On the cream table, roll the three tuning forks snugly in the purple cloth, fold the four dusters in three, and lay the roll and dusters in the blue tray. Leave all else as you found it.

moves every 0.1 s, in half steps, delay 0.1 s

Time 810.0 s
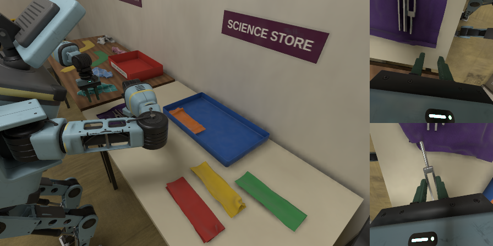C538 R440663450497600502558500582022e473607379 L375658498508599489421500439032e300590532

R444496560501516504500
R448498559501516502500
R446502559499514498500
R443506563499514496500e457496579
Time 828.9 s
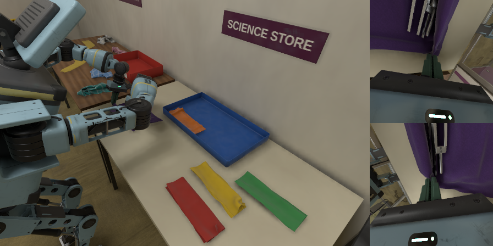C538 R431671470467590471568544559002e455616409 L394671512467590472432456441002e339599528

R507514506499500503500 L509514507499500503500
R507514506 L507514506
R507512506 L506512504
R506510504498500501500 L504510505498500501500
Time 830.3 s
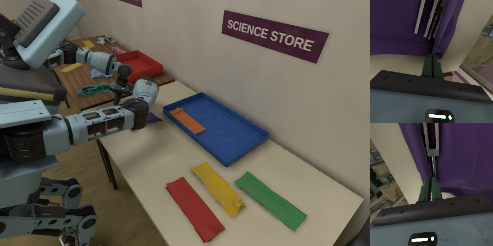C538 R433675471466589470568545558010e453618411 L396675514465589470433454442002e342602527

R503502503500500500506
hold
R503500501
hold
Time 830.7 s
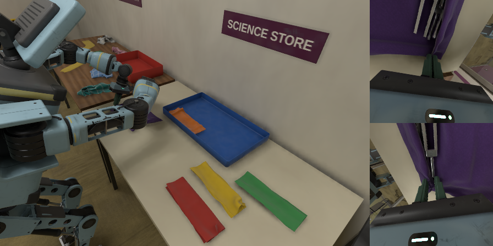C538 R434675472466589470568545558016e452618412 L396675514465589470433454442002e342602527

R501500502
hold
hold
hold
hold
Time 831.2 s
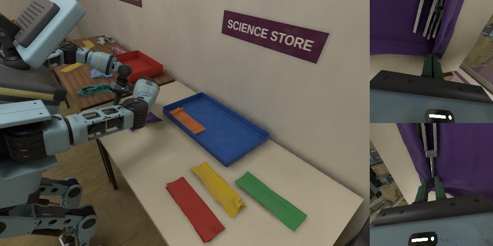C538 R434675472466589470568545558016e452618412 L396675514465589470433454442002e342602527

hold
hold
hold
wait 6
R505484502504500499504
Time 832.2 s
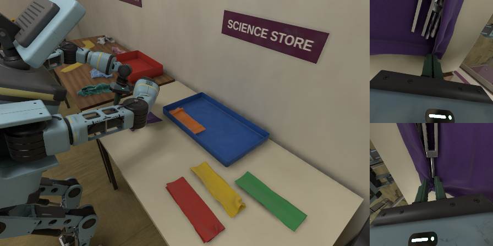C538 R434675472466589470568545558016e452618412 L396675514465589470433454442002e342602527

R510468505505500496508
R516460509507500491500
R522464513508498488500
R534470517511498485500
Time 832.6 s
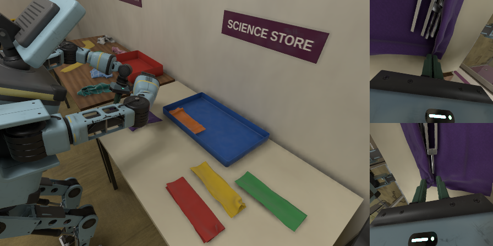C538 R438667474472593476570537561024e454613411 L396675514465589470433454442002e342602527

R547478516515500483504e515470490
R558484518518500480500
R565488520519500478500
R559496520516500481500
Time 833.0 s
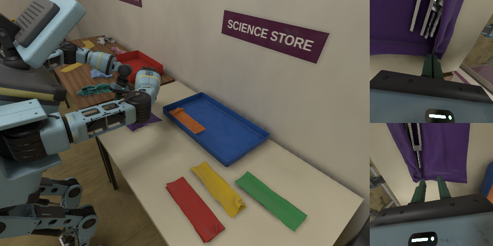C538 R449664478485598487574520564028e457608408 L396675514465589470433454442002e342602527

R552502519513500484500
R545514517512500487500
R540524515510500488500
R532528511507500491500
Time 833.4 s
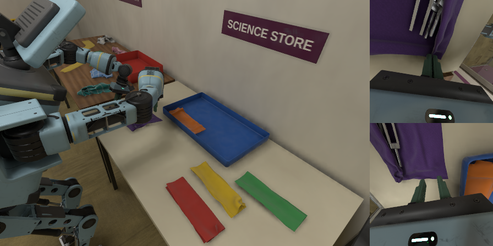C538 R459667481495600495575507565028e458608407 L396675514465589470433454442002e342602527

R523524510506500493500
R511514506
hold
R500500500
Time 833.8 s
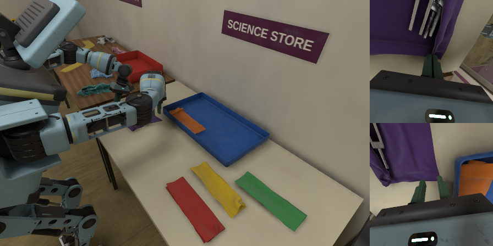C538 R462670483498600498576503565028e458609407 L396675514465589470433454442002e342602527

hold
hold
hold
hold
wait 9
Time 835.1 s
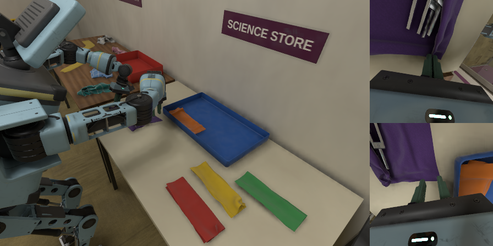C538 R462670483498600498576503565028e458609407 L396675514465589470433454442002e342602527

L500500500500500500510
L503502501500500500506
L503502501500500500505
L503502503
L504500505500500500507
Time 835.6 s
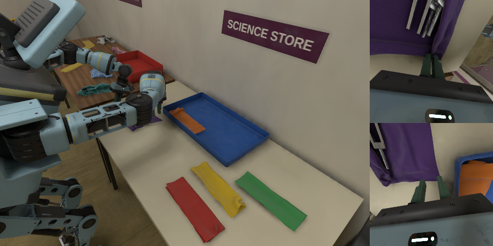C538 R462670483498600498576503565028e458609407 L396675514465589470433454442011e343602527

L503500503
L503502501
L503502501
hold
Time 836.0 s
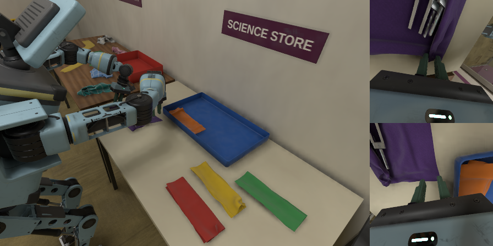C538 R462670483498600498576503565028e458609407 L397676515465589470433454442017e343603527

hold
hold
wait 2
L504484505504500499500
L510470509505500496503
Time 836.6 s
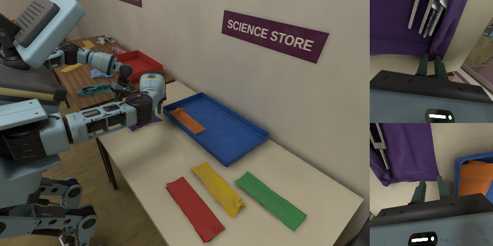C538 R462670483498600498576503565028e458610407 L397675515465589470433454442017e343602527

L513464512505500492500
L516468513506500489500e493472503
L523474510509498486497
L530484506510498481494
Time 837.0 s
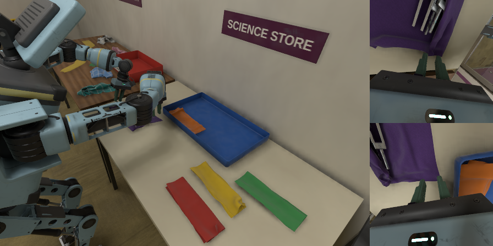C538 R462670483498600498576503565028e458610407 L401668517471593475430462439020e342597527

L539492496510498475496
L547494488508498471495
L546496485508498471500
L539500485507498474500
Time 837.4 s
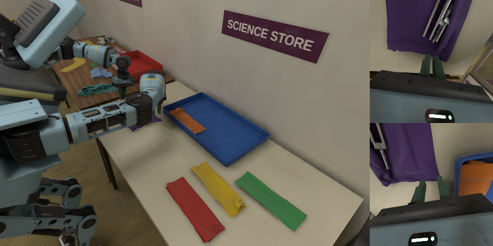C538 R462670483498600498576503565028e458610407 L409666516490598481426480436008e340595528

L531504486506498476500
L523510487504498477500
L517512489504498481500
L514512492503500486503e494500502
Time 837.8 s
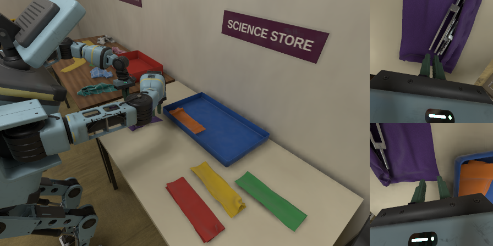C538 R462670483498600498576503565028e458610407 L416668513507599486425496434008e337597529

L507508497502500493503
L502502499501500497496
hold
hold
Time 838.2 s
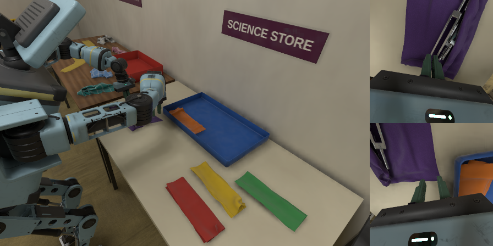C538 R462670483498600498576503565028e458610407 L417669513512599487424500434004e337596529

hold
hold
L495490487505500496505
L488480475509500490508
L485474465511500485500
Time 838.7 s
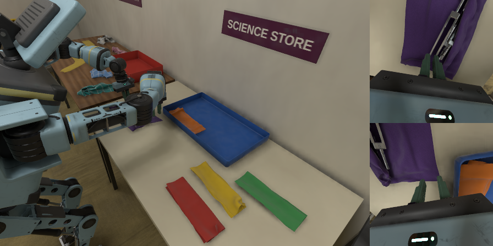C538 R462670483498600498576503565028e458610407 L416667510515598491425505434012e334594530

L483476462513500484504
L485484461515500483500
L486492463514500482503
L488500462516502481500
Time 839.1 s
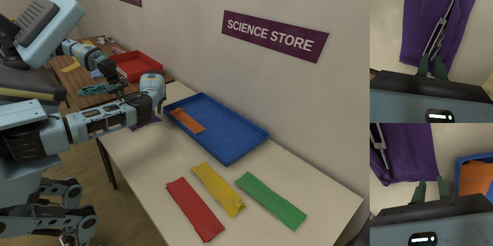C538 R462670483498600498576503565028e458610407 L413663502528596502427522436019e329591531

L486506463516502481503e496494500
L486510463517500478500
L488510462517500478503
L488512464518500480500
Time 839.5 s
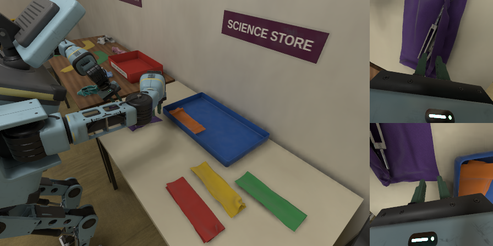C538 R462670483498600498576503565028e458609407 L410665493544588515432544441025e329592531

L490512469516500481503
L493512475513500484500
L495512481510500488500
hold
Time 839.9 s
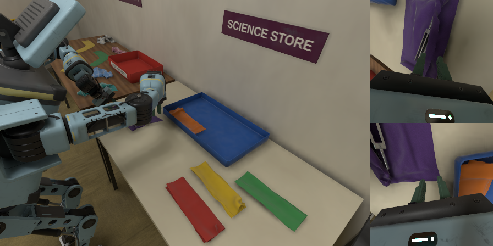C538 R462670483498600498576503565028e458609407 L409667489553582523437556445028e331597531

L499502496
hold
hold
L492502512502500499500
L483502522504498500500
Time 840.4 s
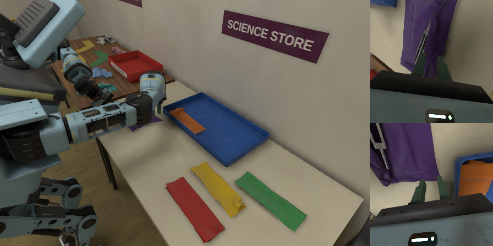C538 R462670482498600498576503565028e458609407 L408667489554581524438557446028e331598531

L477504528505498502500
L477506530503498503500e475492503
L478510528503496503500
L481510524503496503500
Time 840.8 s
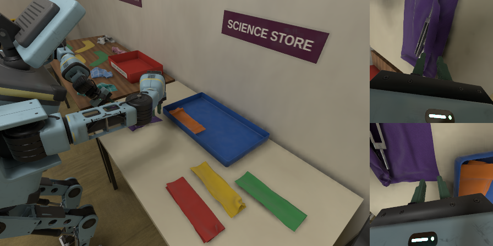C538 R462670483498600498576503565028e458610407 L403669495552581528438558447028e325597532

L488512520
L497512514
L502516512
L507520512502500499500
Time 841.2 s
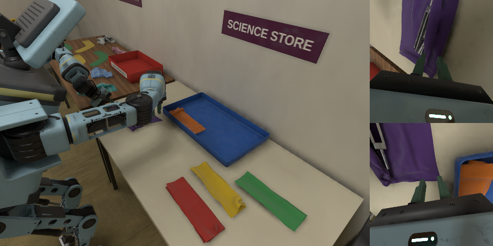C538 R462670483498600498576503565028e458610407 L402672499551581529438558447028e323598533

L511522513
L510518509
L507510506
hold
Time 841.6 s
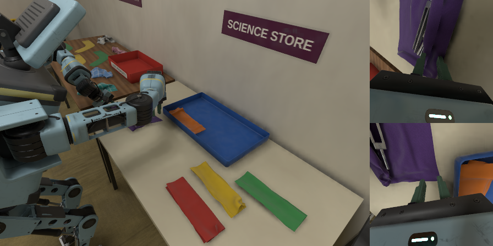C538 R462670483498600498576503565028e458610407 L404675501551581529438558447028e323601533

hold
hold
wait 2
L501500502500500500497
L503500503
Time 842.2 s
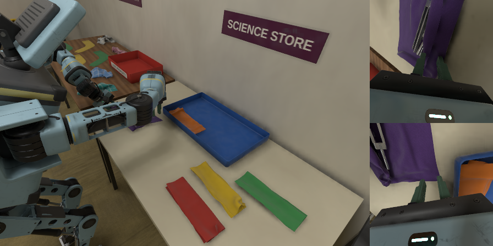C538 R462670483498600498576503565028e458610407 L404675501551581529438558447026e323601533

L506500504
L506500504499500503500
L507502506
L507502506500500500496
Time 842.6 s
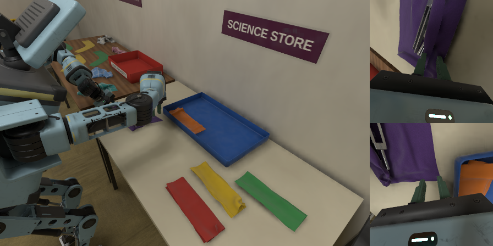C538 R462670483498600498576503565028e458610407 L405675502550582529438557447025e324600532

L504502505
L503500503
hold
hold
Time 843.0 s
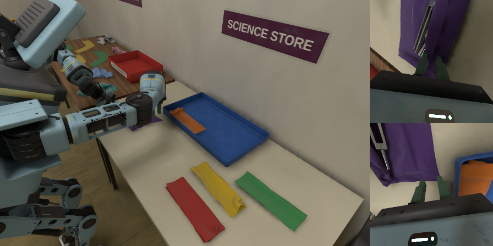C538 R462670483498600498576503565028e458610407 L406676502550582529438557447021e324600532

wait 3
L500500500500498500495
L500502500
L500502500501500502495
L500504500
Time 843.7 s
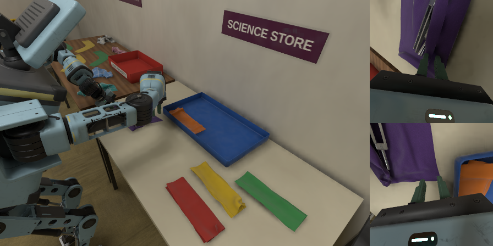C538 R462670483498600498576503565028e458610407 L406676502550582530438557446011e325600532

L500502500500500500497
L497502499
L497502499500500500497
hold
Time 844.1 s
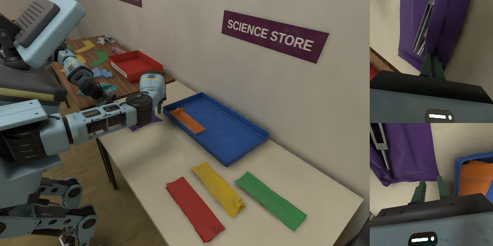C538 R462670483498600498576503565028e458610407 L405676502549582530438557446000e325601532

L499502498
hold
L497502499
hold
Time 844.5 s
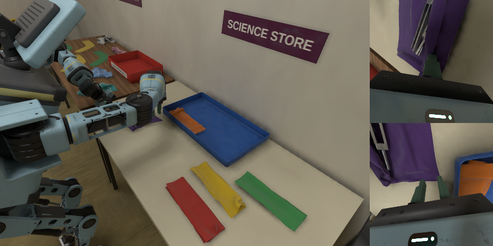C538 R462670483498600498576503565028e458610407 L405677502549582530438557446000e325601532

L500500500
hold
hold
hold
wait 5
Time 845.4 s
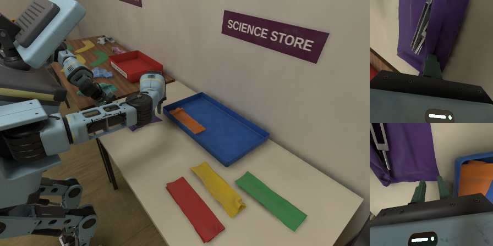C538 R462670483498600498576503565028e458610407 L405677502549582530438557446000e325601532

hold
L499498498499500498511
L499496498499500498520
L499494498
L502494499500500500508
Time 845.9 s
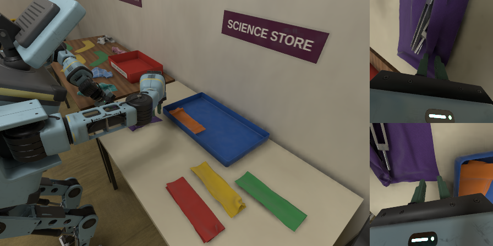C538 R462670483498600498576503565028e458610407 L405676502550581529438557446025e324601532

L503496497
L505498496500500500504
L507500495
L505500496
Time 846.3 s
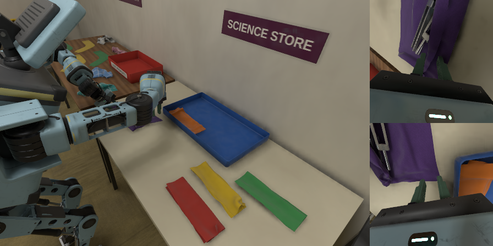C538 R462670483498600498576503565028e458610407 L406675501550581529438557446028e325601532

hold
hold
L500500500
hold
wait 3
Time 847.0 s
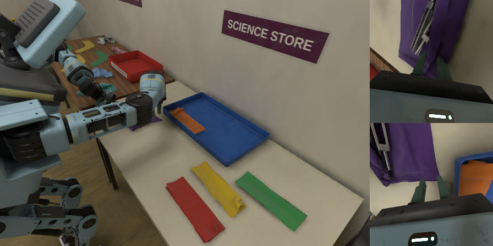C538 R462670483498600498576503565028e458610407 L406675501550581529438557446028e326601532

hold
L503500501
L506500504e506494498
L507498506e506492498
L507498506
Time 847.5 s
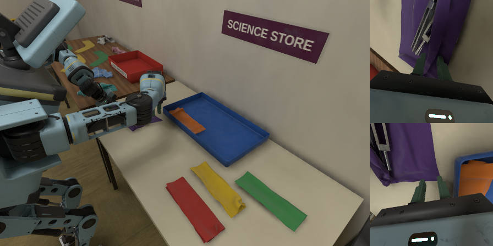C538 R462670483498600498576503565028e458609407 L407675501550581530438558446028e326600532

L506500504500502500500
L508498505500502500497
L507500506
hold
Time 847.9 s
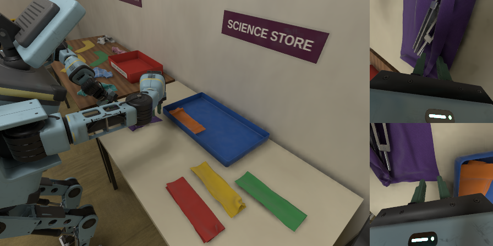C538 R462670483498600498576503565028e458610407 L409675503550582529438557447025e327599532

L503500501
hold
hold
hold
hold
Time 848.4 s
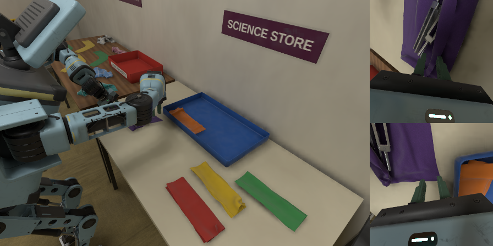C538 R462670483498600498576503565028e458610407 L409675503550582529438557447025e327599532

hold
hold
hold
hold
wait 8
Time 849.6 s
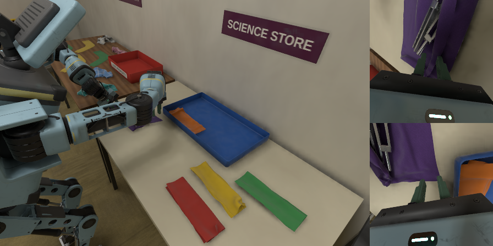C538 R462670483498600498576503565028e458610407 L409675503550582529438557447025e327599532

hold
hold
hold
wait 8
L498498501496498506495
